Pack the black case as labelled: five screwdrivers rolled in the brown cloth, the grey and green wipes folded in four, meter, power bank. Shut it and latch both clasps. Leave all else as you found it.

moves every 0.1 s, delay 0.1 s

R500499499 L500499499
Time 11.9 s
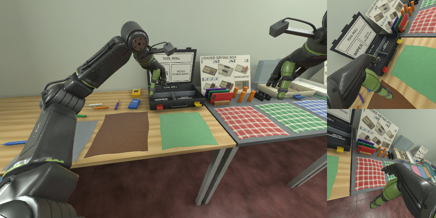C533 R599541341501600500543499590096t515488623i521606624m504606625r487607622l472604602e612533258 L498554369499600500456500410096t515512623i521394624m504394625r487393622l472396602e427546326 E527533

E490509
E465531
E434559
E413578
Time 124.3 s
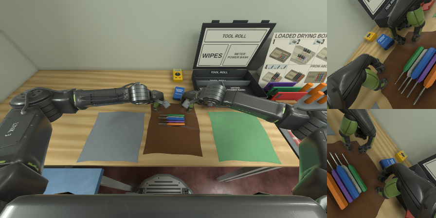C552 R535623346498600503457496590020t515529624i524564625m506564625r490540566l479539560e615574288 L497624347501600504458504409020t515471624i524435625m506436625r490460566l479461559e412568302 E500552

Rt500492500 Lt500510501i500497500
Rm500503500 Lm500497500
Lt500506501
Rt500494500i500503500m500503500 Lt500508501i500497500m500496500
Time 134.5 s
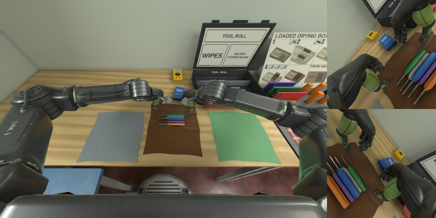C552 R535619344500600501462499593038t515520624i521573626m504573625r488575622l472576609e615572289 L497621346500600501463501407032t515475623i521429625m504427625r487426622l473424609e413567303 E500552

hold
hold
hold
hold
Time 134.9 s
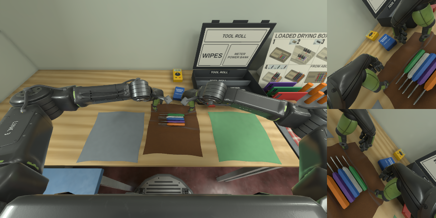C552 R535619344500600501462499593038t515521624i521573626m504573625r488575622l472576609e615572289 L497620346500600501463501407038t515480624i521427625m504427625r487426622l473424609e413567303 E500552

R500504498 L499504499
R500509497 L499509499
R500509497 L500510500
R500506497 L500507500
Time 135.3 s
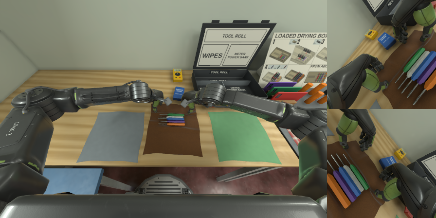C552 R535622344500600501462499593038t515521624i521573626m504573625r488575622l472576609e615573288 L497623346500600501463501407038t515480624i521427625m504427625r487426622l473424609e413568302 E500552

hold
R499502498
Rt500499500
hold
Rt501500500i500498499r499495500l500495500 Lt500499500r500504500l500504500
Rt501507499i500495499m500498499r499493500l500493500 Lt501490499i500504500m500502500r500506500l500506500
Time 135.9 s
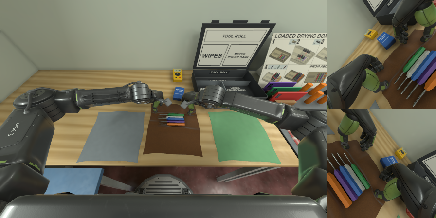C552 R535623344500600501462499593037t514521624i521573626m504573625r488575622l472576609e615574288 L497624347500600501463501407038t515480624i521427625m504427625r487426622l473424609e414569303 E500552

Rt502513497i500492498m500496499 Lt501482496i500509498m500505499l500505500
Rt502519496i500490498m500495499 Lt502476493i500512497m500507498
Rr500498500l500498500 Lt501484496i500509498m500506499r500503500l500503500
Rt500505500i500496500m500497500r500497500l500497500 Lt499513504i500494502m500497502r500496500l500496500
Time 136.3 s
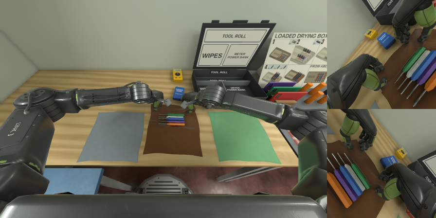C552 R535623344500600501462499593021t516532622i521566624m504570624r487568622l472570609e615574288 L497624347500600501463501407016t516464621i521435624m504431624r487432622l472430609e414569302 E500552

Rt499497502i500500501r500496500l500496500 Ll500496500
Rt499494502m500498501r500496500l500496500 Li500491502m500494502
Rr500497500 L499502499t499508501i500496501m499497501r500501500l500501500
Rt500495501i500502501m500500501r501500500l501500500 Lt499507501m499498501r500502500
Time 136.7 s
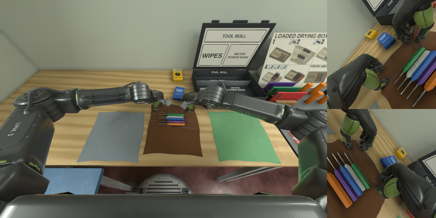C552 R535623344500600501462499593015t516535622i521562624m504567624r487564622l472566609e615574288 L497624347500600501462501407025t515471624i521431625m504430625r487428622l472427609e414569303 E500552

Rt500493502i500505501m500502501r500504500l500504500 Lt499508501
Rt500492502i500506501m500503501r500507500l500507500
Rt500492502i500506501 Lt500508501m500499501
Rt499492501
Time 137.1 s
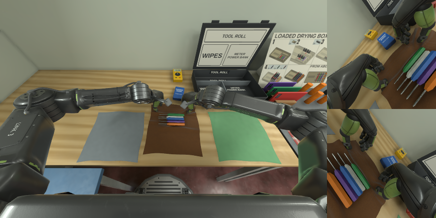C552 R535623344500600501462499593023t515530624i521567625m504568625r487568622l472570609e615574288 L497624347500600501462501407029t515474624i521430625m504430625r487430622l472428609e414569303 E500552

Rt499492501m500502500 Lt500507501
Rt499495501i500499500m500499500r500498500l500499500 Lt500498500i500502500m500501500r500506500l500505500
Rt500499500m499500500r500495500l500495500 Lt501487497i500507498m500504499
Rt500505499i500497499m500498499r500494500l500494500 Lt502478494i500512497m500506498
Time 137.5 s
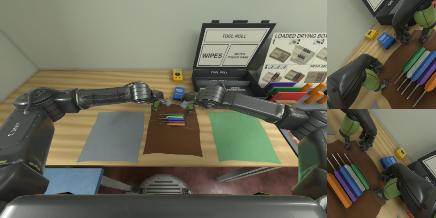C552 R535623344500600501462499593028t515526624i521568625m504569625r487569622l472571609e615574288 L497624347500600501463501407029t515475624i521431625m504431625r487433622l472431609e414569303 E500552

Rt501511498i500495499m500497499 Lt502478493i500511497m500506498r500502500l500503500
Rt502519495i500491498m500495499 Lt502481493i499511497m500506498r500502500l500503500
Rt503527490i500487496m500493498 Lt501492497m500504499r500503500l500503500
Rt503528487i499484495m500491498r500498500l501498500 Lt498517507i500494503m500499503r500499500l500499500
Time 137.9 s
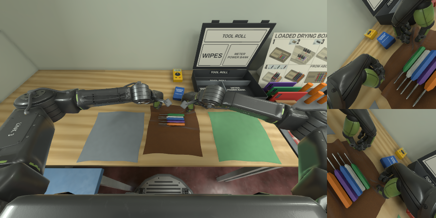C552 R535623344500600501462499593009t516539621i521562624m504565624r487564622l472566609e615574288 L497625347500600501463501407000t517452618i521442622m504438623r487437622l472435609e414569302 E500552

Rt502518492r500497500l501497500 Lt499512505i500496502m500497502r500502500l500502500
Rt501510496i500491497r500497500 Lt499515506i501494503m500497503r500498500l501498500
Rt501505499i500492498m500499500r500496500l500496500 Lt499508502i501494502
Rt500500501i500494499m500500501r500496500l500496500 Lt499508502i501494502m500498502
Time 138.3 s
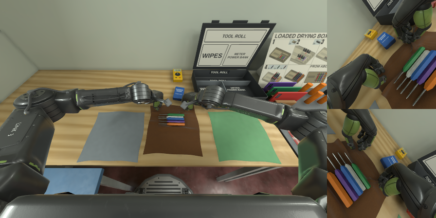C552 R535623344500600501462499593000t516549618i521559624m504559623r487561622l473563609e615574288 L497624347500600501463501407010t516464623i521440624m504438624r487437622l472435609e414569303 E500552

R500500500t500496503i500496500 Lt499508501i501494501
Rt500494503i500498500m500501501r500498500l500498500 Lt499508501m500497501
Rt500494503r500498500l500498500 Lt499508501i500495501
Rt500495502m500500501 Lt499506501m500497501
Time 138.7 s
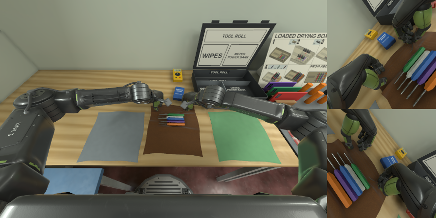C552 R535623344500600501462499593000t516544621i521557624m504559624r487557622l473559609e615574288 L497624347500600501463501407017t515469624i522436625m504438625r487436622l473434609e414569303 E500552

Rt499495502i500501501m500500501 Lm500497501
Rr500499500l500499500
Rt500497501 Lt500499500i500501500m500501500r500506500l500506500
Rr500499500l500499500 Lt501493498i500504499m500502499
Rr500499500l500499500 Lt501491498i500505499m500503499
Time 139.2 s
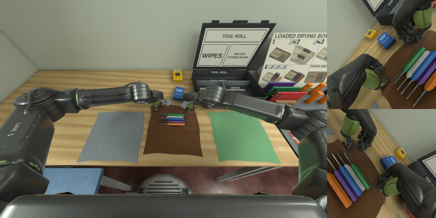C552 R535623344500600501462499593004t515539623i521557625m504559625r487555622l472557609e615574288 L497624347500600501463501407017t515469624i521437625m504437625r487439622l473437609e414569303 E500552

Rt500498501
Lt500497499m500501500
Rt500497501 Lt499508502i500496501m500497501r500494500l500494500
Rr500499500 Li500495502m500496502
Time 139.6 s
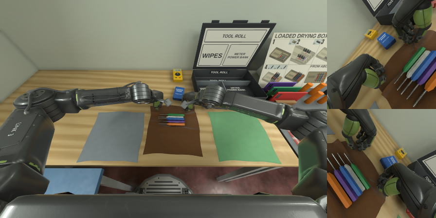C552 R535623344500600501462499593004t515539624i521557625m504559625r487554622l472556609e615574288 L497624347500600501463501407006t516461622i521441624m504440624r487442622l473440609e414569302 E500552

Rr501500500 Lt499511502i500490501m500491501r500491500l500492500
Rt500494501i500504501m500502501r500504500l500504500 Lt500510501i500489501m500490501l500495500
Rt500490501i500508501m500506501r500509500l500507500 Lt500509501i500489501m499491501
Rt500488501i500510501m500508501r500511500l500511500 Li500492501m499494501l500498500
